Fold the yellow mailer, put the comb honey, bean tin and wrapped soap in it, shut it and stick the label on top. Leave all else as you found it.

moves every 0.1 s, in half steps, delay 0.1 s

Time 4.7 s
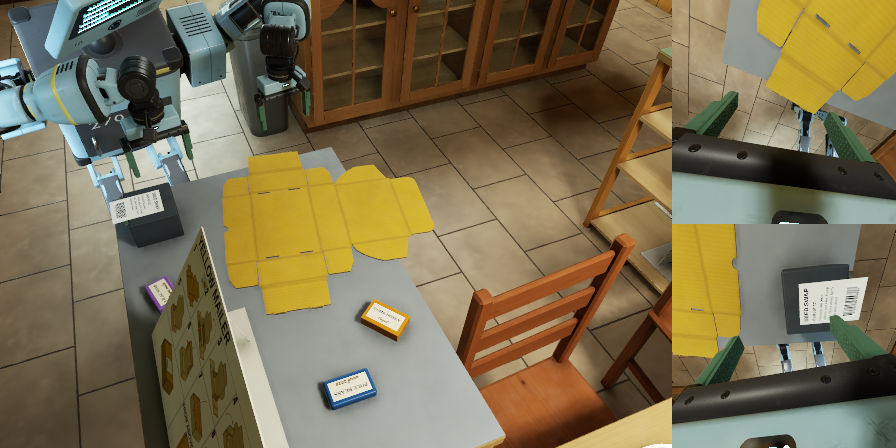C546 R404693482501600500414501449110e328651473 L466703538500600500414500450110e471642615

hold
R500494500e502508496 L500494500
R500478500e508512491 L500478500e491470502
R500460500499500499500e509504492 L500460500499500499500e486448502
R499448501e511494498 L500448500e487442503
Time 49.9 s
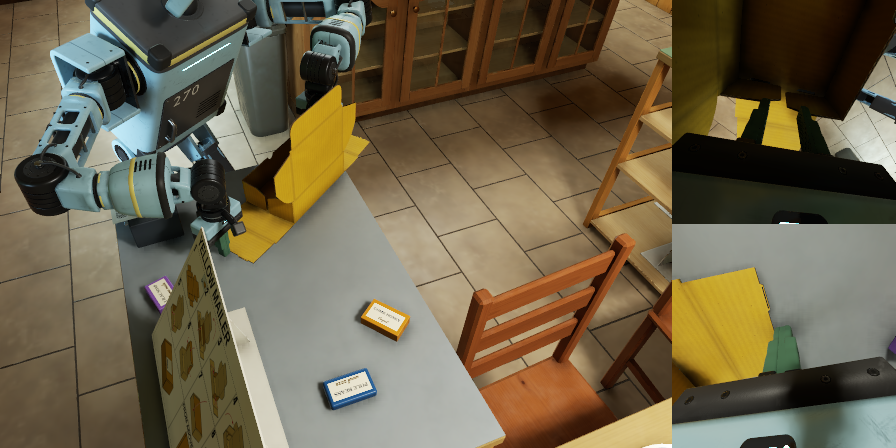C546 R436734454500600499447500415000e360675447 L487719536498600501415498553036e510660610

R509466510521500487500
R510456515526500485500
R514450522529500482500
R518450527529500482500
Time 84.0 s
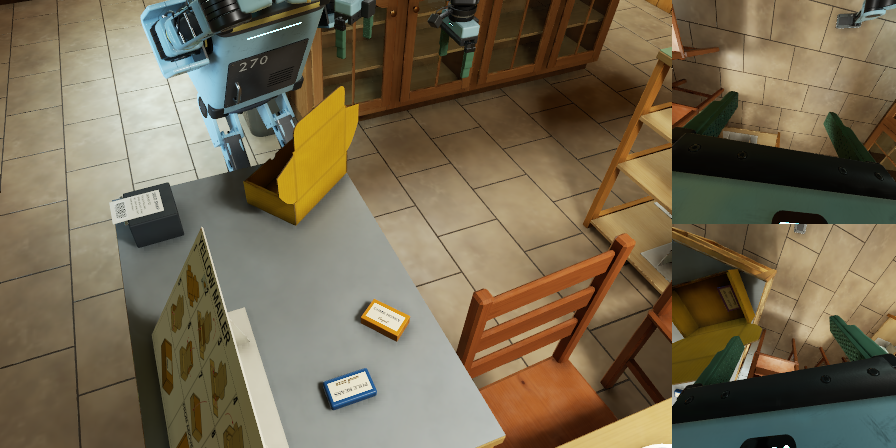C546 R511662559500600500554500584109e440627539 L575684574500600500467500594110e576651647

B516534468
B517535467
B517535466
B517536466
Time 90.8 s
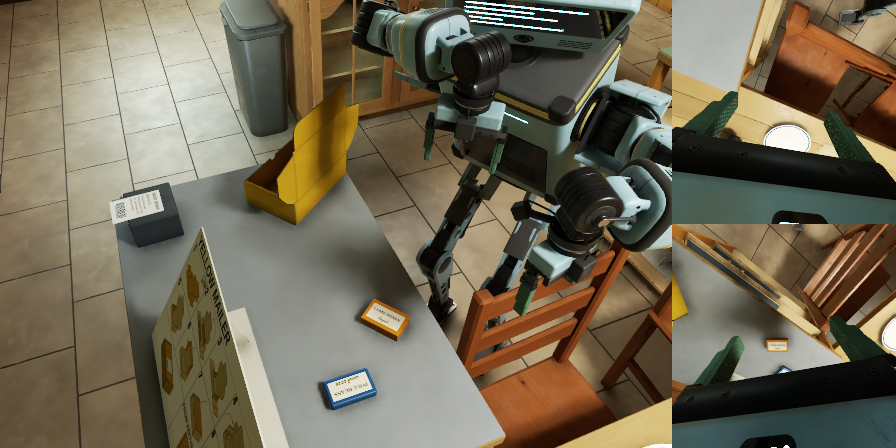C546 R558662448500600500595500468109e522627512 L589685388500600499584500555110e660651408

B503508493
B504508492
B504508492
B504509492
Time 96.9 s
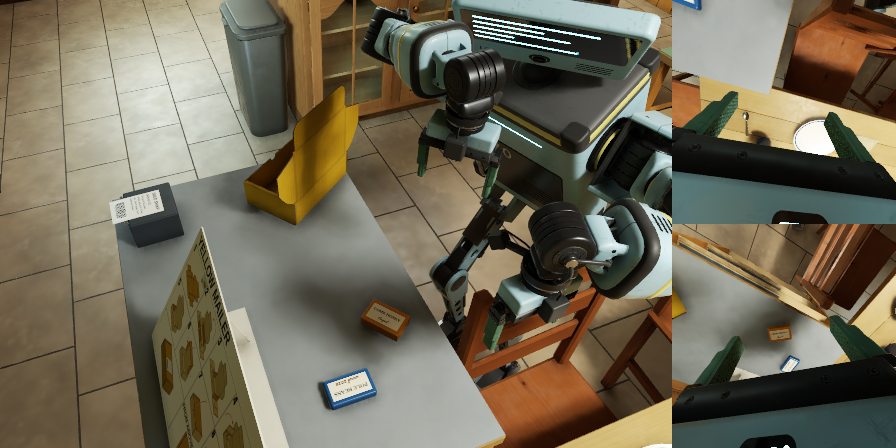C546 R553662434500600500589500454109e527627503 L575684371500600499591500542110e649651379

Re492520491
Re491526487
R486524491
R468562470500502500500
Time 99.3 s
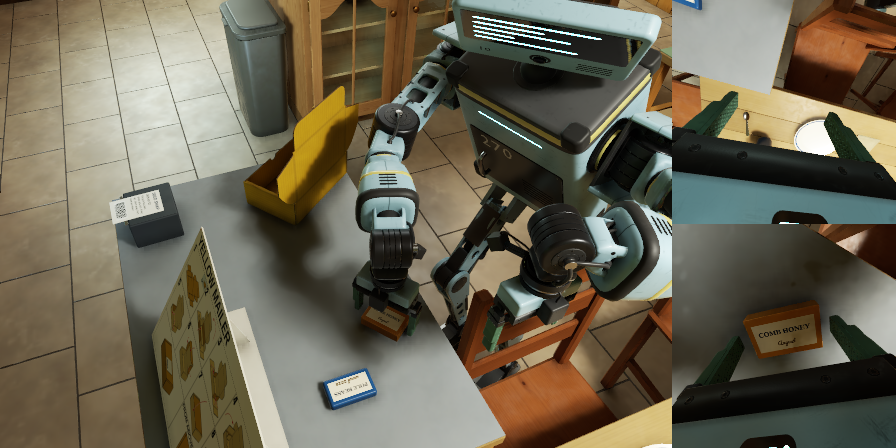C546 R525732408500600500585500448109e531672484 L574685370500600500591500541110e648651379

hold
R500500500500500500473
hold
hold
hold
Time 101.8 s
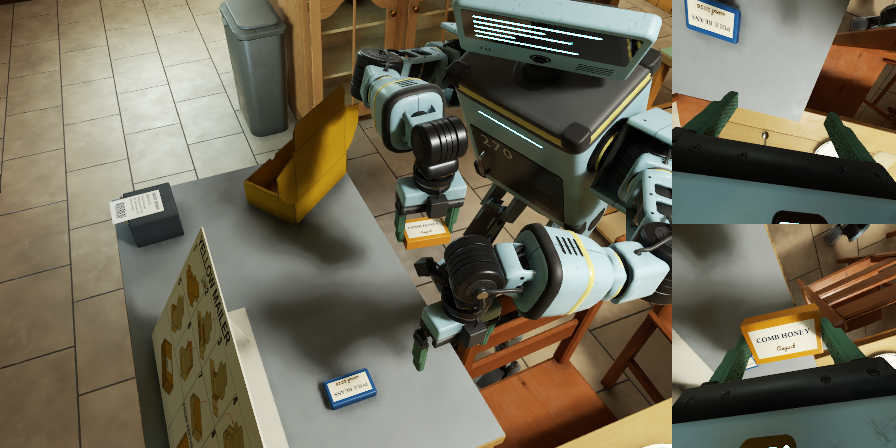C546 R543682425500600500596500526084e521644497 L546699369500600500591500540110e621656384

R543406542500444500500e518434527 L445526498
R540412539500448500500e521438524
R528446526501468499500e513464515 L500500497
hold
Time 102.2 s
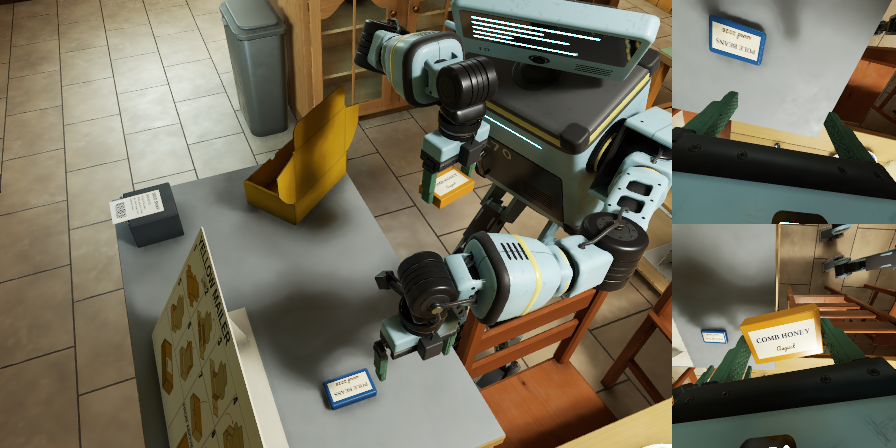C546 R552663435500600500577500564084e524631502 L534706369501600501592499539110e607659391

R499500499501498499500
hold
R500500500
hold
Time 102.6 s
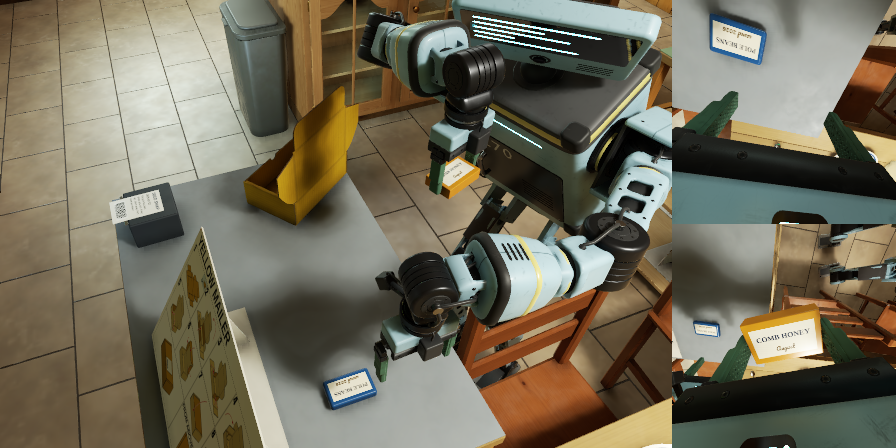C546 R553660435500600500574500568084e525629503 L534706368500600500592500539110e607658391

hold
hold
L499500499
hold
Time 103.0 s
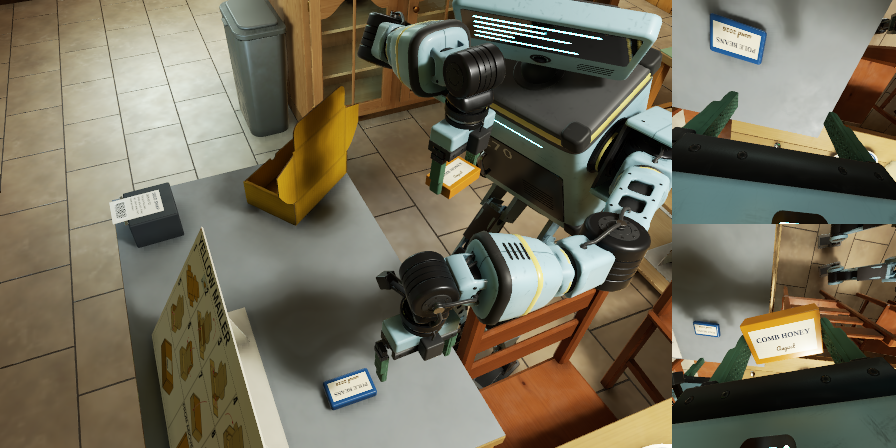C546 R553660435500600500574500568084e525629503 L534706368500600500592500540110e607658391

hold
B501500500
B507495497
B516487492
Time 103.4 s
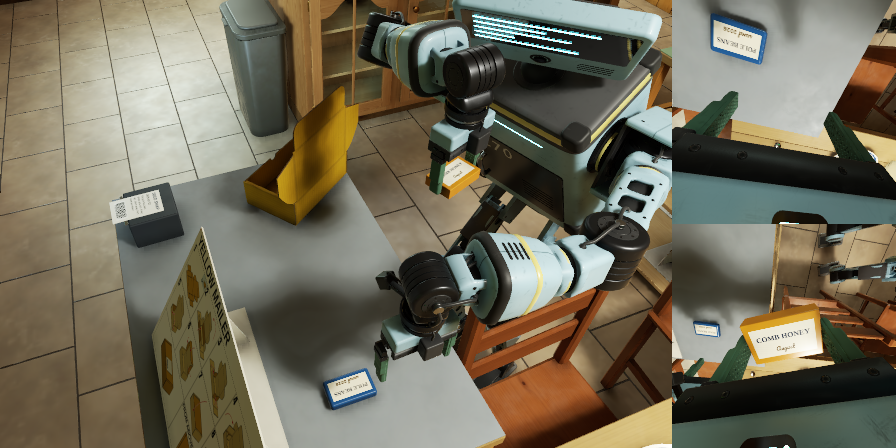C546 R553660435500600500574500567084e525629503 L534706368500600500592500539110e607658391

B524479487
B528475484
B526478486
B518485491
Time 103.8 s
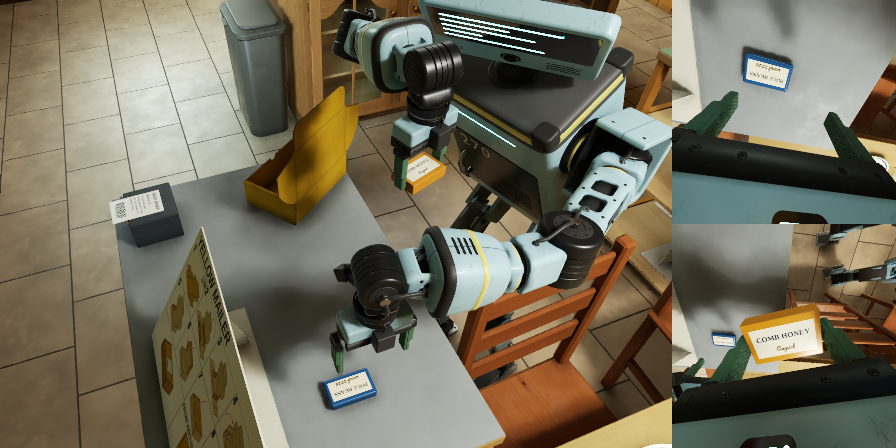C546 R535660439500600500577499564084e513629506 L513706372500600500593500536110e591658392

hold
hold
hold
hold
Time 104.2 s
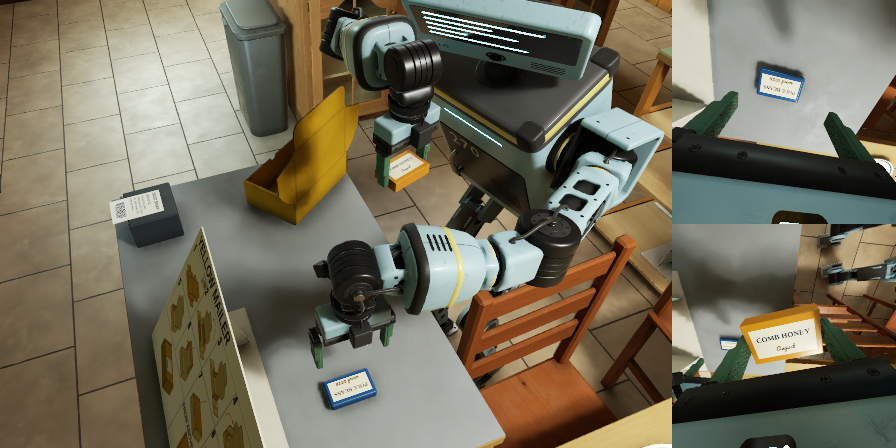C546 R532660440500600500577500564084e506629508 L509706373500600500594500535110e583658393

hold
hold
hold
hold
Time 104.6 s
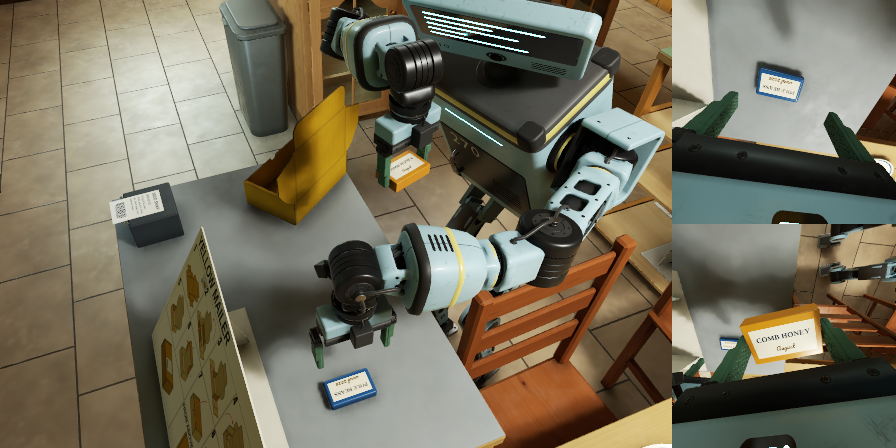C546 R531660440500600500577500564084e507629508 L509706373500600500594500535110e583658392

hold
hold
L496542493
L495586486
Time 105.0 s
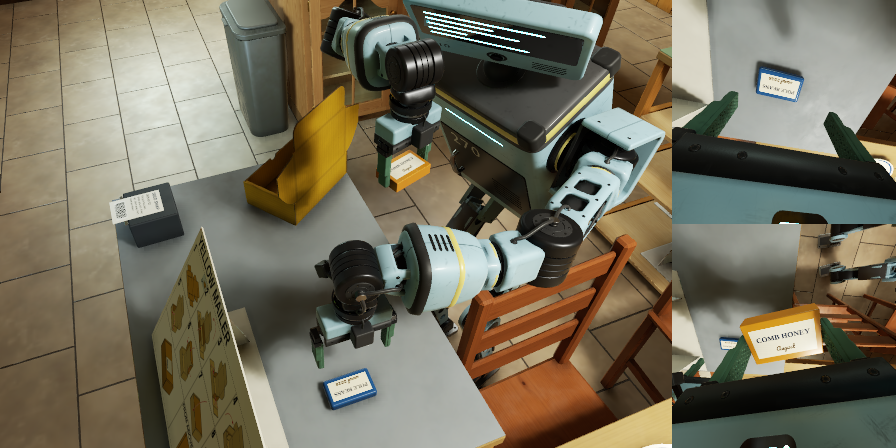C546 R531660440500600500577500564084e507629508 L508706373500600500594500535110e583658392

L495604486
L495596488
L498580494
L499560499e499524501
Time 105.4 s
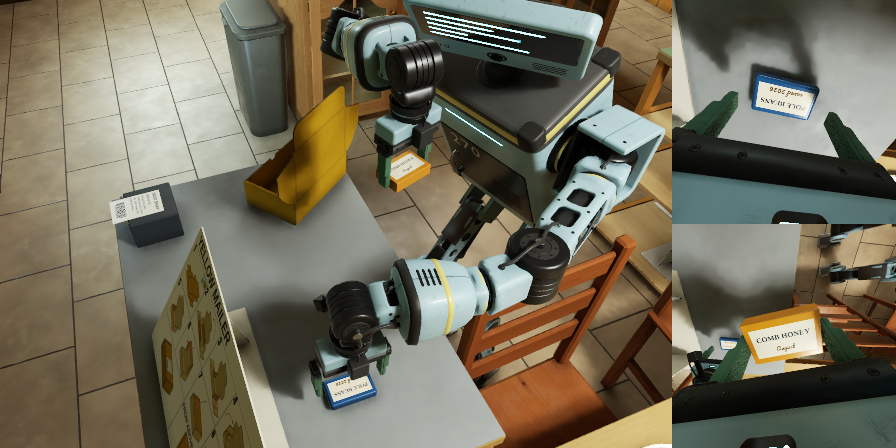C546 R531660439500600500577500564084e507629508 L508728370500600501594500535110e582669392

L500532500
L500510500
hold
L500500500500500500477
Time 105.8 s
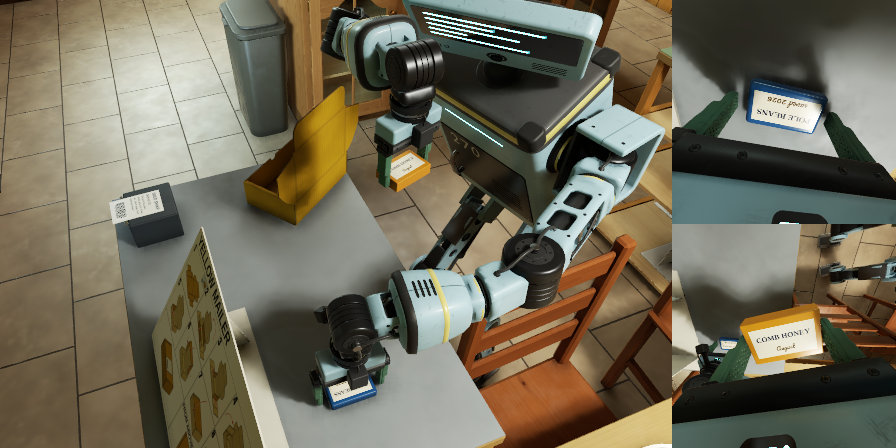C546 R531660440500600500577500564084e507629508 L507734370500600500594500535110e581672392

hold
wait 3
L500500500500500500496
hold
hold
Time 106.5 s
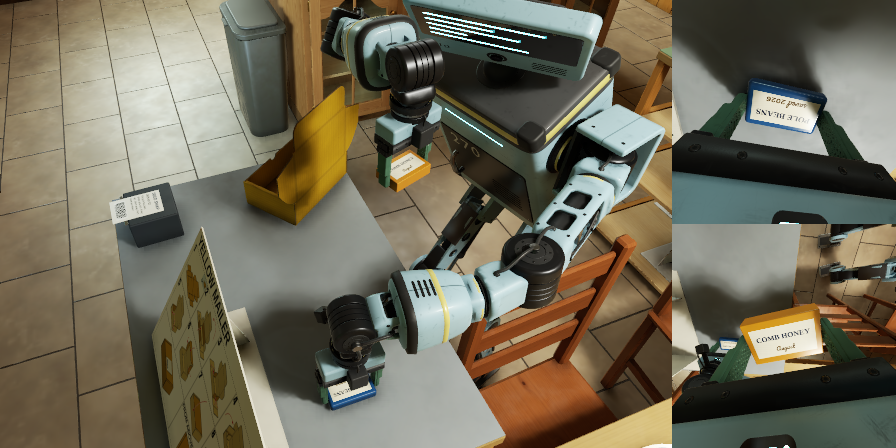C546 R531660440500600500577500564084e507629508 L507734370500600500594500535090e581672392

hold
hold
L501500501
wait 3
L504458502
L514420504500498500500
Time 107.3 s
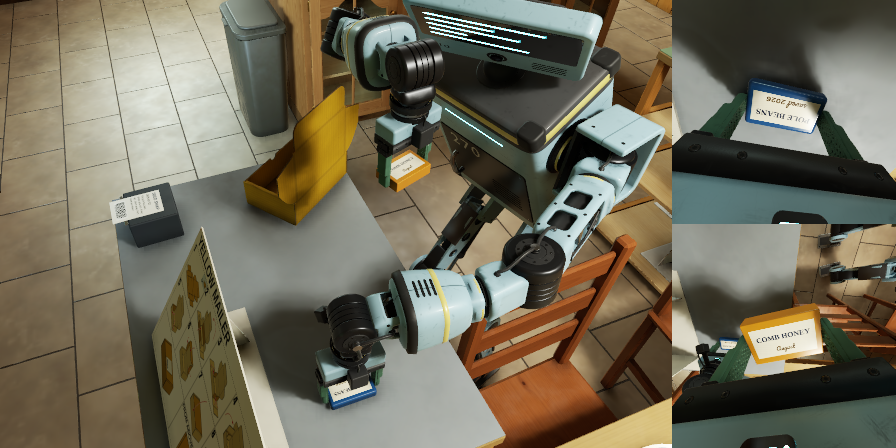C546 R531660440500600500577500564084e507629508 L508734371500600500594500535090e581672392

L539410511499492501500
L568426520500486500500
L584432522500484500500e593460455
L592438525501482499500e597462462
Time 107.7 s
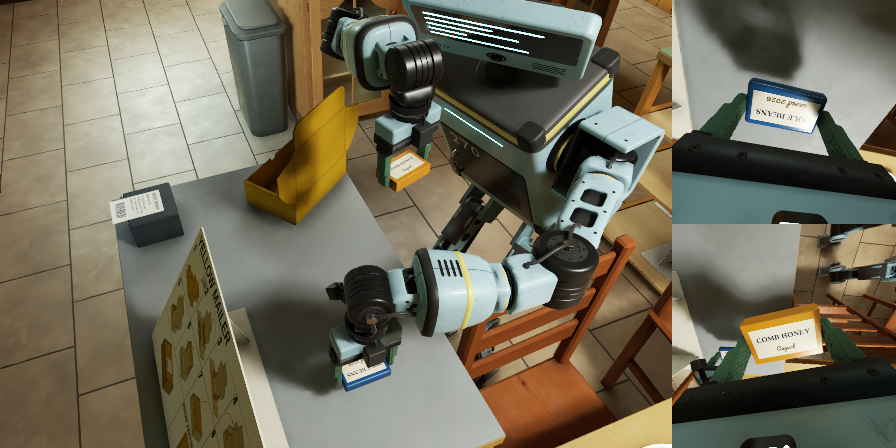C546 R531660440500600500577500564084e507629508 L516717373499600499592501540090e592664386

L595438528501482499500e593470469
L596438527501482499500e589476477
L593436527501482499500e587476484
L595440526501482499500e584478490
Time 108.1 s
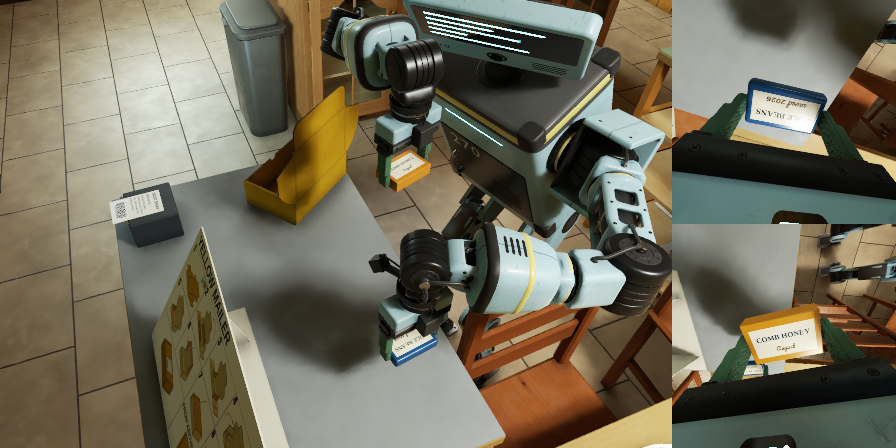C546 R531660440500600500577500564084e507629508 L533705378499600499586501550090e613657379

L593438527501482499500
L586442525501484499500
L554464516501490499500
hold
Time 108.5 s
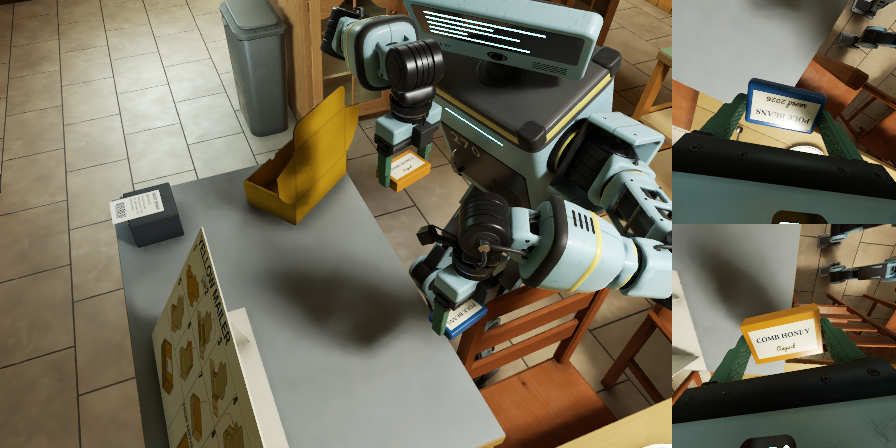C546 R531660440500600500577500564084e506629508 L556690384500600499578501562090e631653377

L501500501
hold
hold
B499499501
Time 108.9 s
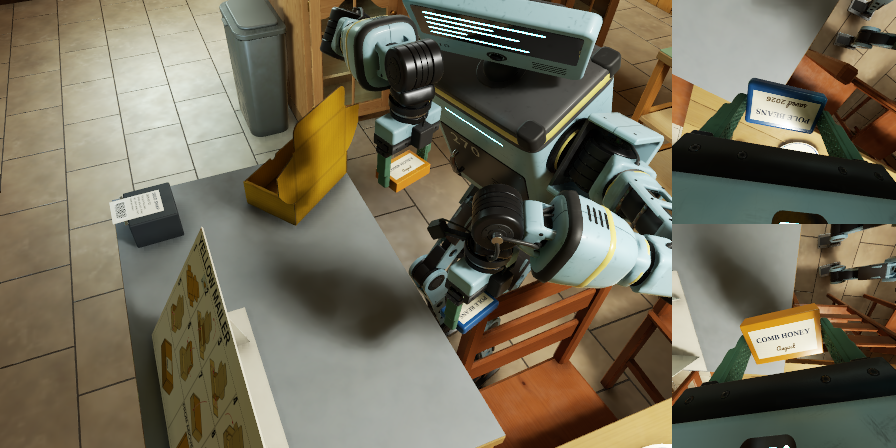C546 R531660439500600500577500564084e506629508 L558689384500600500577500564090e632653377

B499498502
B499497503
B498495505
B497493507
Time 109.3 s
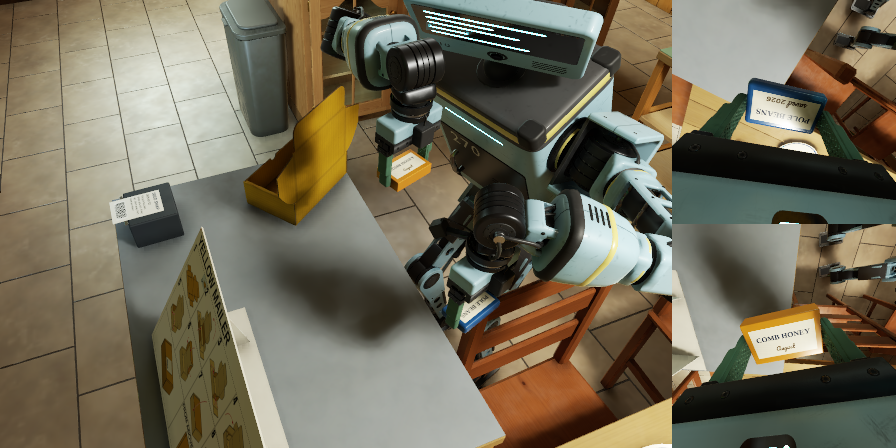C546 R532660440500600500577500564084e506629508 L559689385500600500577500564090e633653378

B496492508
B496491509
B495490510
B495488512
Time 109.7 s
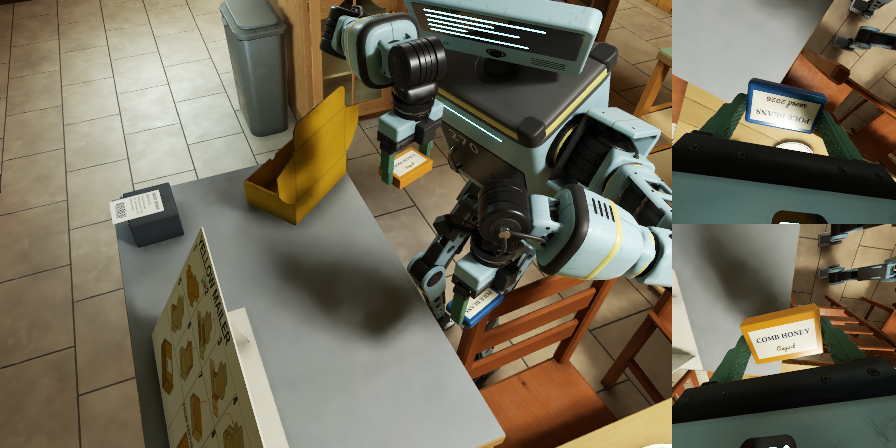C546 R533660442500600500575500566084e506629510 L561689387500600500575500566090e635653382

B494486514
B493485515
B493484516
B493483517
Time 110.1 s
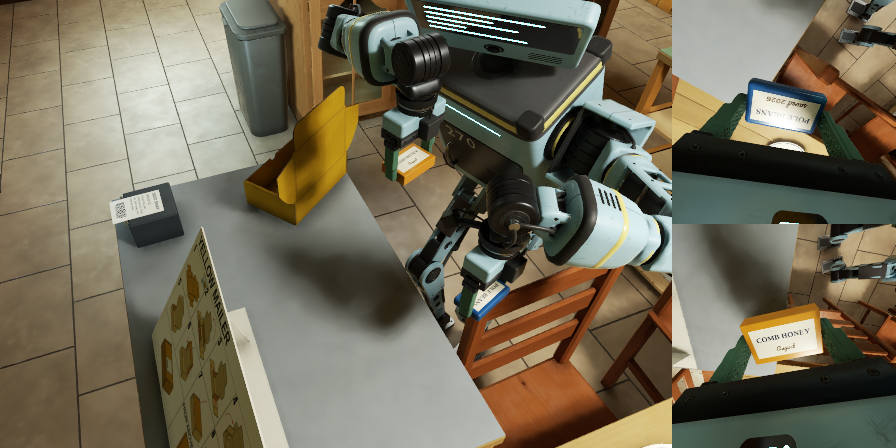C546 R534660445500600500572500569084e505629512 L565689392500600500573500569090e640653390

B492481519
B491480520
B491479522
B490477523
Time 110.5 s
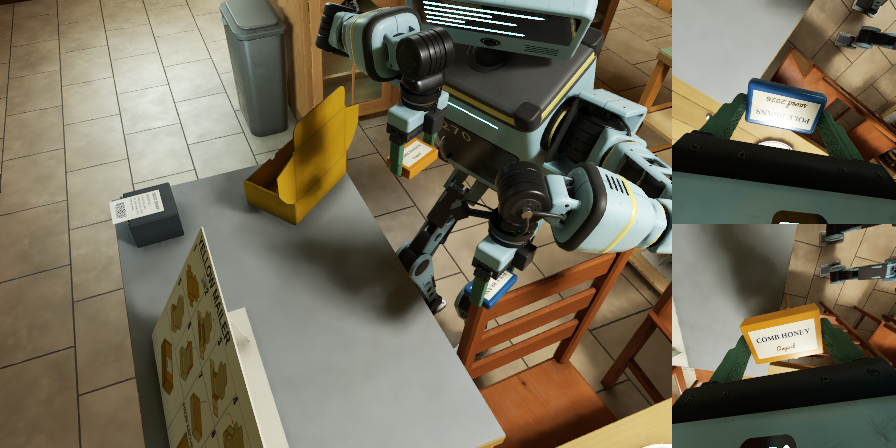C546 R536660449500600501569499572084e503629514 L569689397500600500569500572090e645653400

B489476524
B489475525
B489474526
B489472527
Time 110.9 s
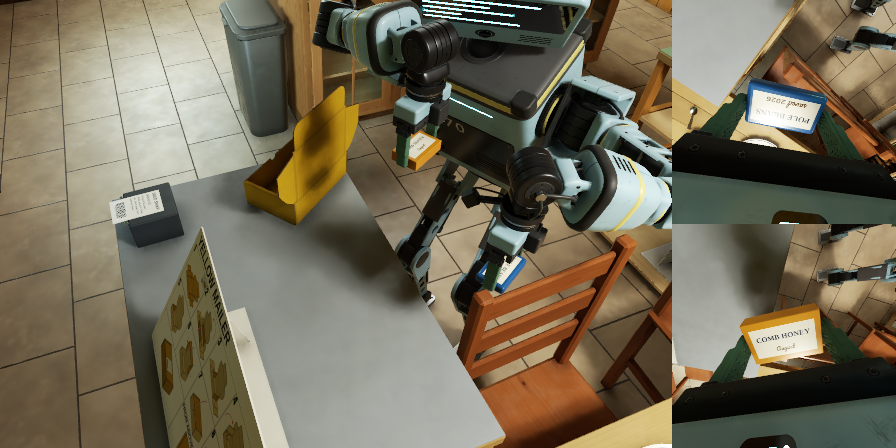C546 R539660455500600500563500578084e501629518 L576689407500600500563500578090e650653414

B488471528
B487471529
B487470530
B487468532
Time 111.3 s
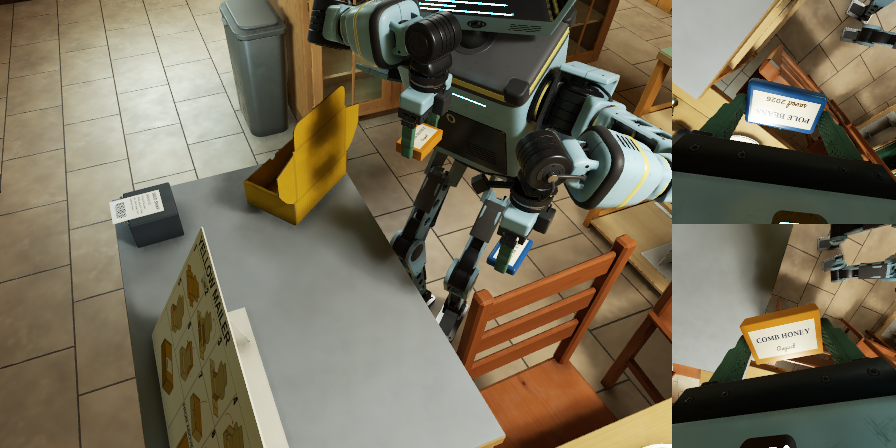C546 R541660463500600501556500583084e498629522 L582689417500600500556500583090e656653431

B487467533
B486467533
B485466534
B485465535
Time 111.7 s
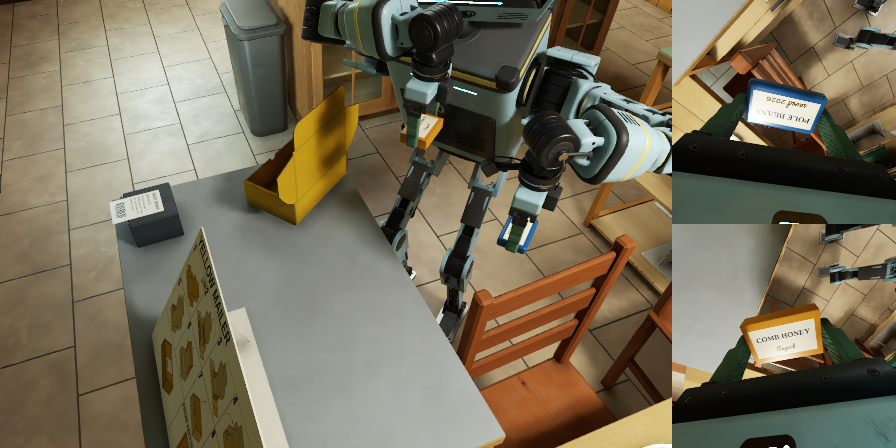C546 R543660470500600501549500587084e494629526 L587689428500600500549500587090e660653451

B485464535
B485463536
B485463537
B484462538
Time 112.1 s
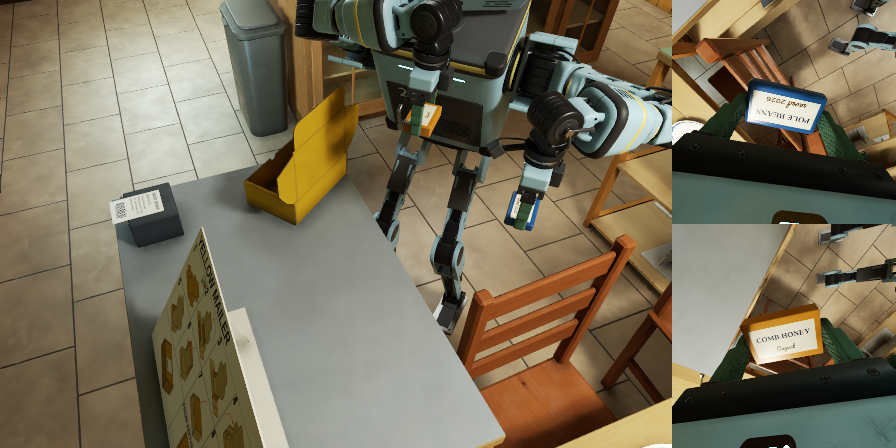C546 R544660481500600501538500593084e490629530 L593689445500600500538500592090e662653473

B484461538
B484461539
B484461539
B483460540
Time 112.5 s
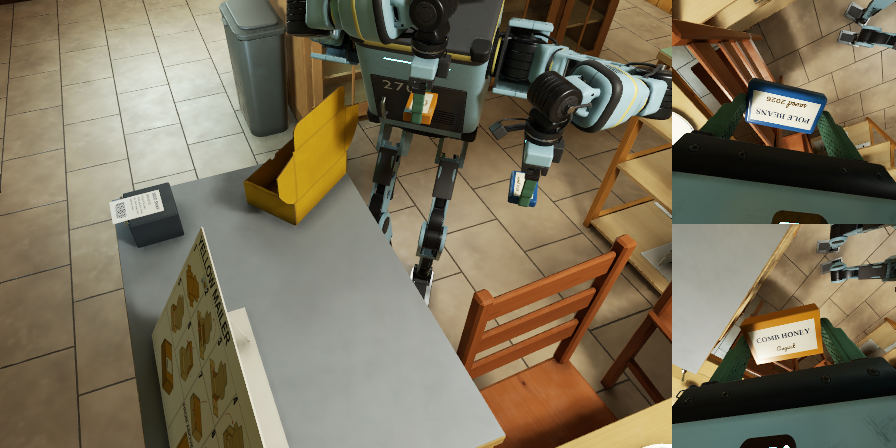C546 R544660491500600500527500596084e484629533 L597688461500600500527500596090e662653498

B483459540
B483459540
B483459541
B483459541
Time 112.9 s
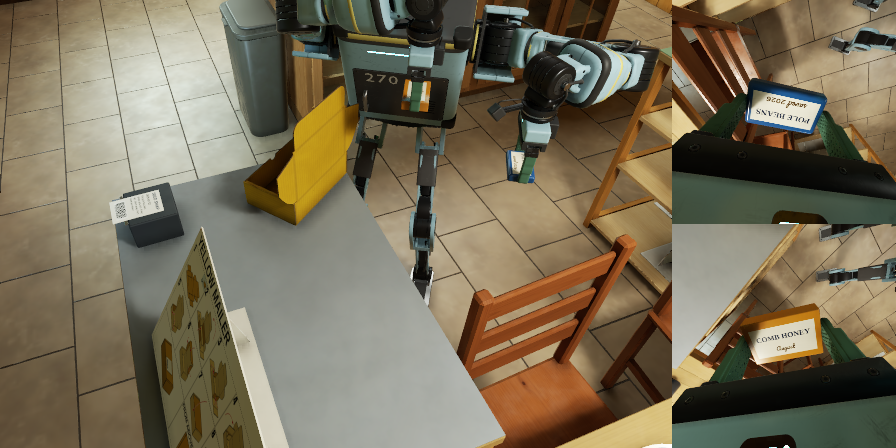C546 R543660501500600500516500599084e478629537 L599689477500600500517500599090e659653523

B483458541
B483458541
B483458542
B483458542
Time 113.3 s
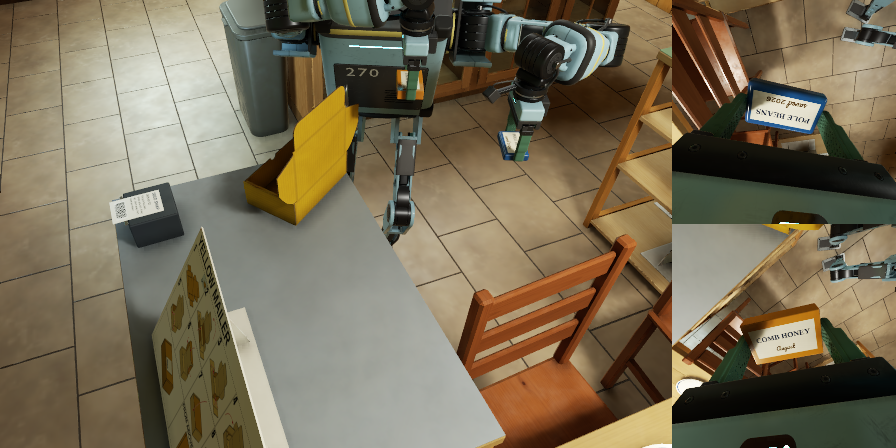C546 R540660513500600500502500600084e471629539 L599689497500600500503500600090e653653548

B483458542
B483459541
B483459541
B483458541
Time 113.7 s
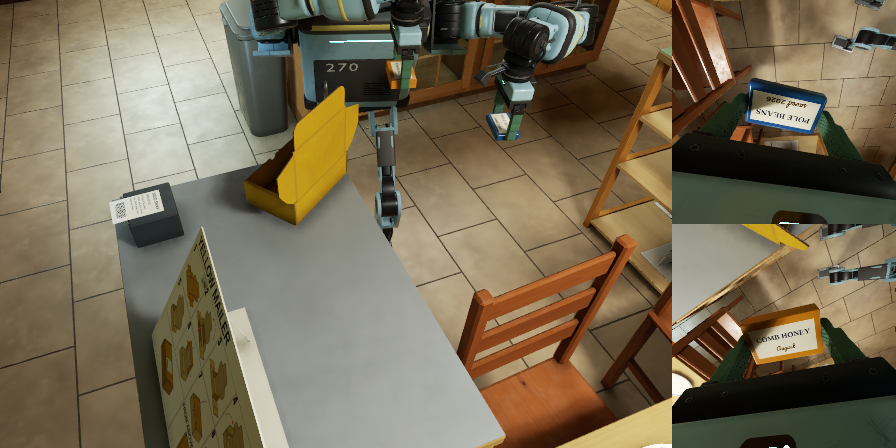C546 R535660524500600500490500599084e465629541 L596689515500600500490500599090e643653573

B483458541
B483459541
B483460540
B483460540
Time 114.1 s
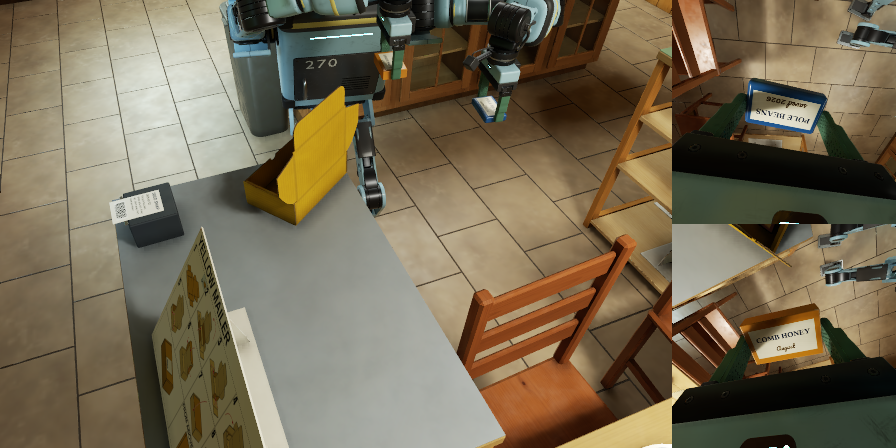C546 R531660532500600500479500598084e457629542 L592689530500600500479500598090e631653596

B483460540
B484460539
B484461538
B484462538
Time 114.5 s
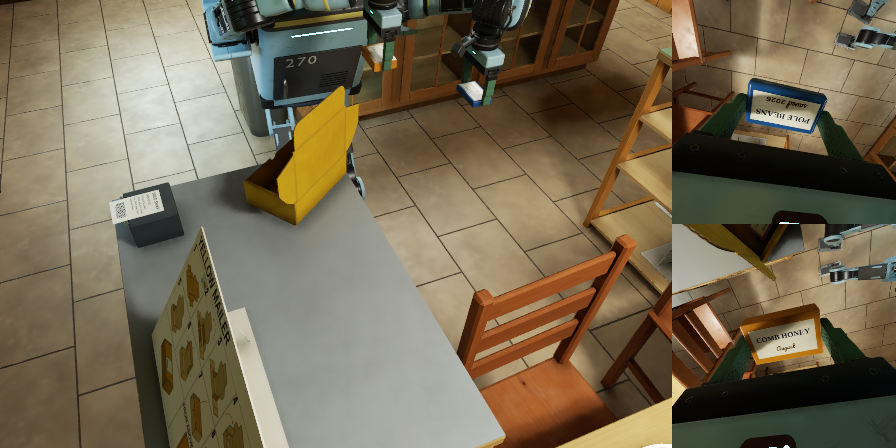C546 R524660542500600500466500594084e451629542 L584689549500600500466500594090e616653616

L501500499 B484462538
B485463537
B485464536
B485464535
